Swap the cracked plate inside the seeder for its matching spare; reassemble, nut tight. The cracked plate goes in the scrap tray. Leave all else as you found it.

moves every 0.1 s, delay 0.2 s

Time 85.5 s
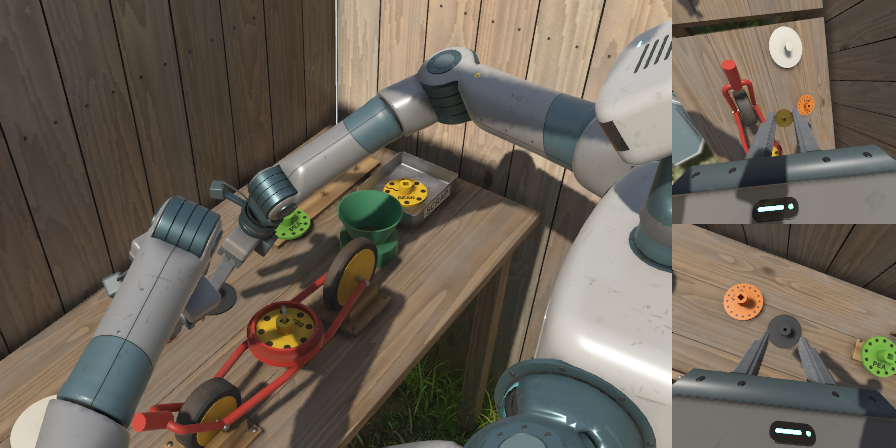C540 R444753510458589520544500590056e547656520 L435706438471591530434458563031e435667338

hold
hold
hold
R496508501500501500500
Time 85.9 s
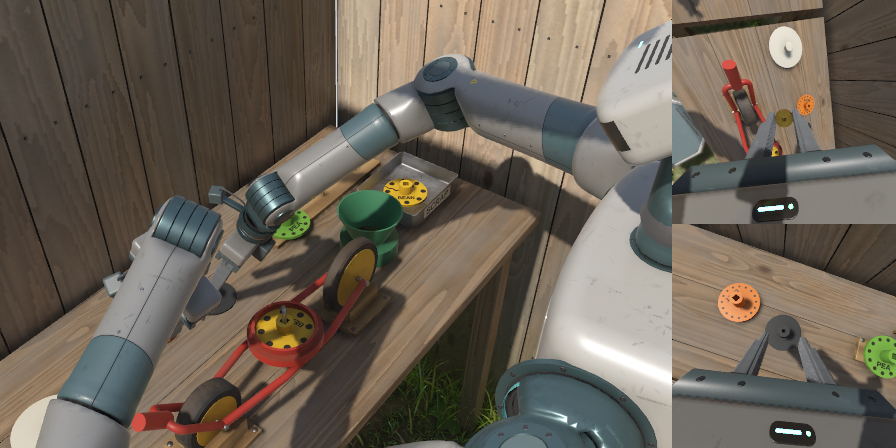C540 R443755510458588521545500589056e546659519 L435706438471591530434458563031e435667338

R491517504
R488525506
R486528507
R488525505
R490520505
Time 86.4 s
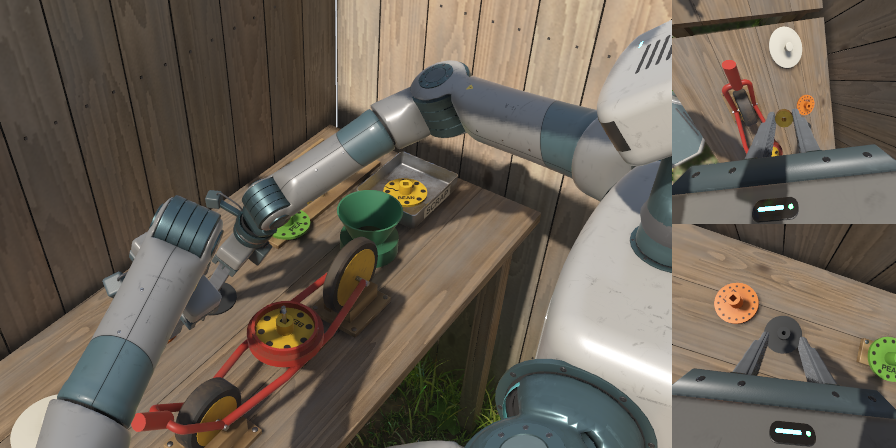C540 R441759511459588521546500589056e543662517 L435706438471591530434458563031e435667338

R492516503
R494514503
hold
R498505500
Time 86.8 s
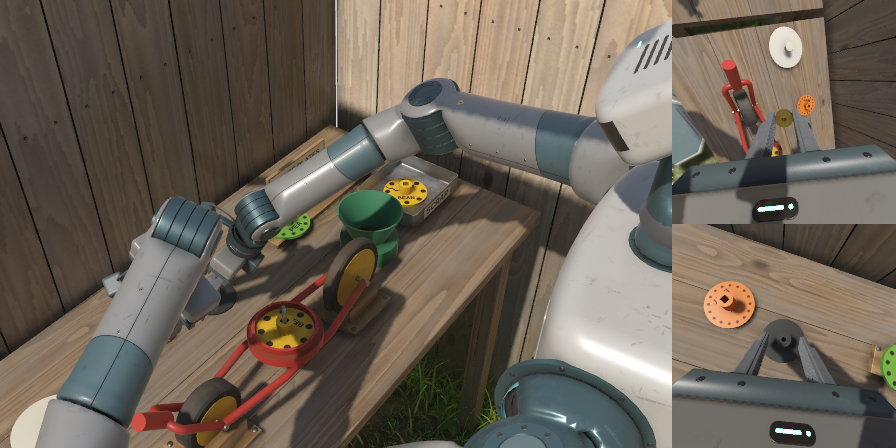C540 R438766513459589521546500589056e540667513 L435706438471591530434458563031e435667338

hold
hold
hold
R501499500500500500460
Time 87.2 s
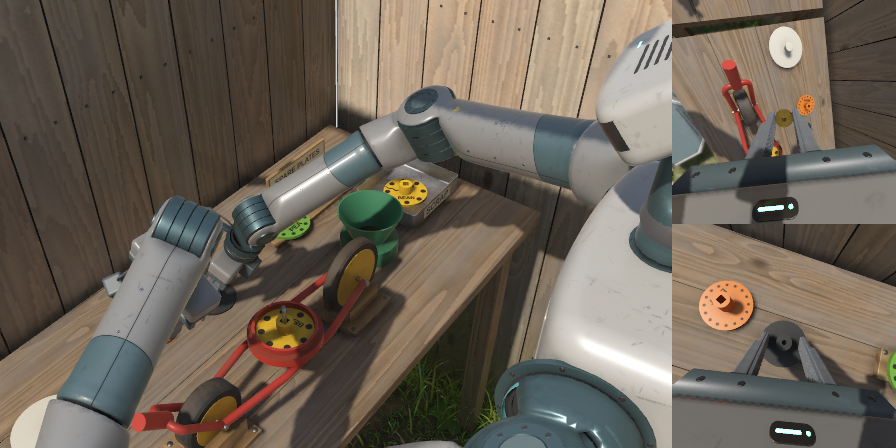C540 R436769514458588521546500589056e539669511 L435706438471591530434458563031e435667338

R501499500500500500460
R501499499500500500462
hold
hold
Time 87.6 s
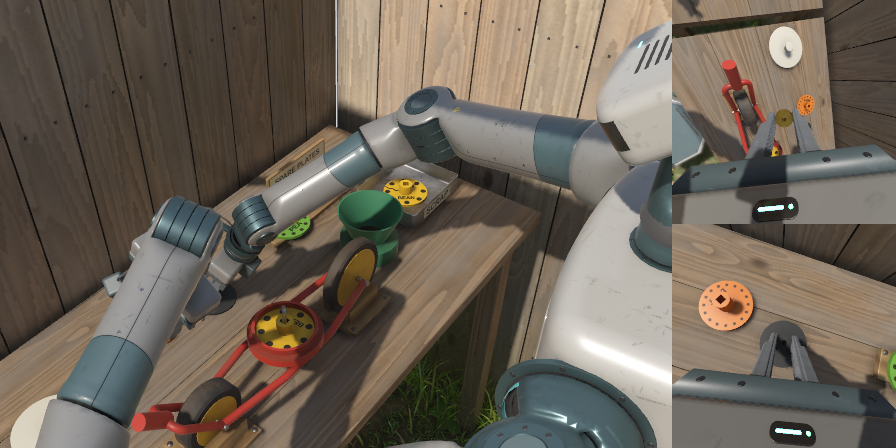C540 R436769514458588521546500589025e539669511 L435706438471591530434458563031e435667338

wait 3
R502486499e499490502
R504472497500499500500
R508455492500498500500
R515446484500497500500
R521442476500496500500
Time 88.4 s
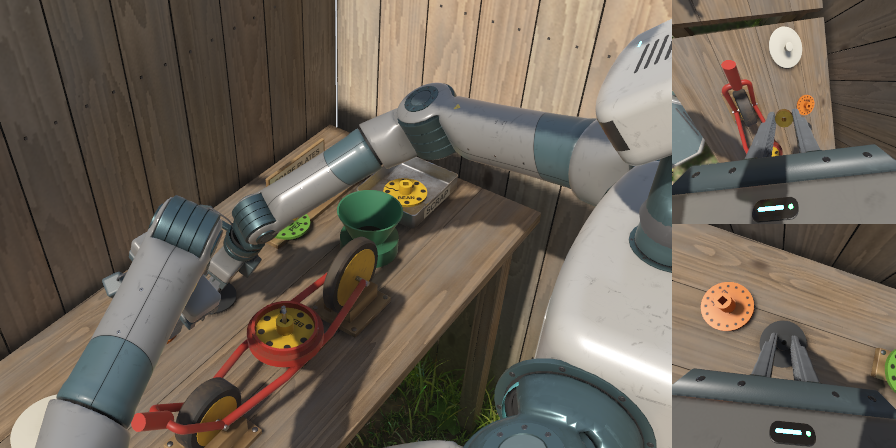C540 R436766514458588521546500589025e539666512 L435706438471591530434458563031e435667338

R527442470500496500500e519466520
R531445465500496500500e518465518
R534448462499496500500
R536452459499496499500
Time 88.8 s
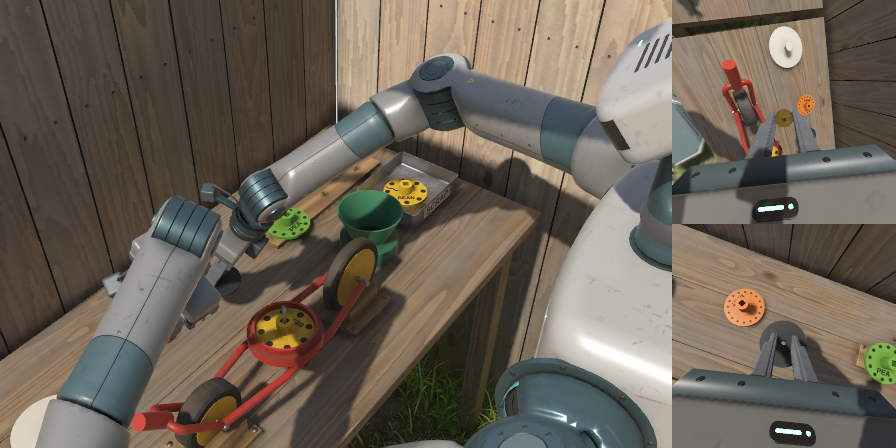C540 R441750508457588520543500590025e545656519 L435706438471591530434458563031e435667338

R537455458499496499500
R539457456500496499500
R540460454500496499500e512479508
R542464452500496499500e509481506
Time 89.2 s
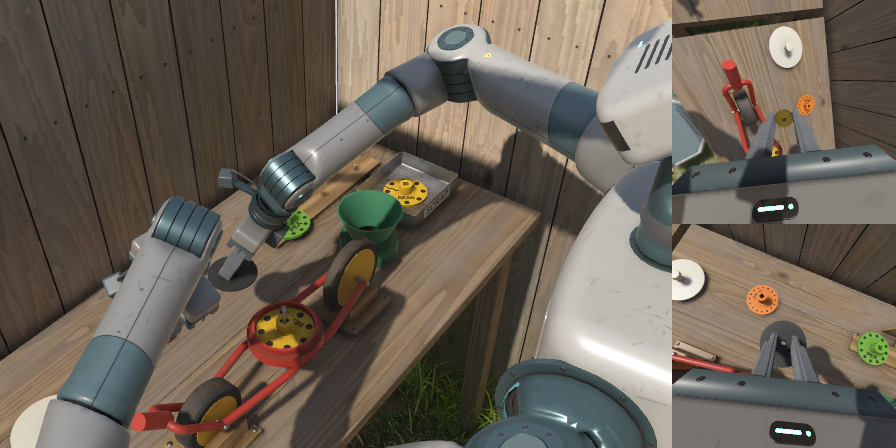C540 R451735496456588518539500592025e551647524 L435706438471591530434458563031e435667338

R543470452500496500500e505484503
R541480454500496500500e502491501
R537491458500496500500e499498500
R529505467
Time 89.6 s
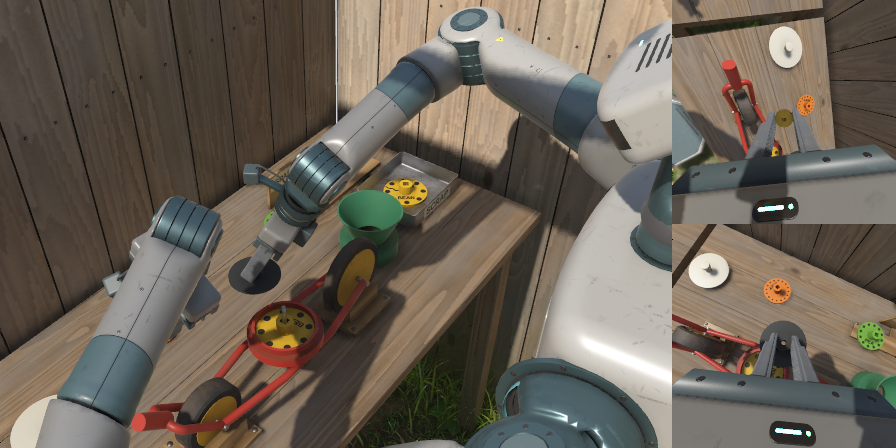C540 R463724483456588516535500594025e554641526 L435706438471591530434458563031e435667338

R522515475500497499500
R513514485
hold
hold
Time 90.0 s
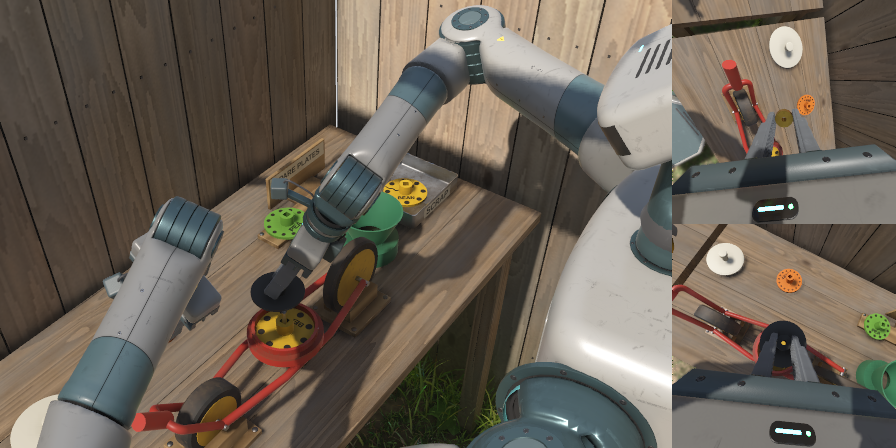C540 R473723472455588515532500595025e554642526 L435706438471591530434458563031e435668338

hold
hold
R501500499
hold
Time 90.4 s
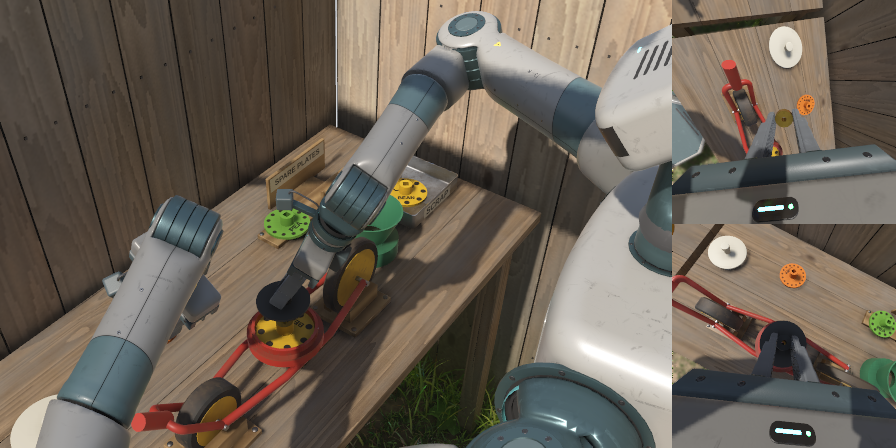C540 R475726470455588515531500595025e554644526 L435706438471591530434458563031e435668338

R501502499
R500504499
R500506499
R501506499
R501506499
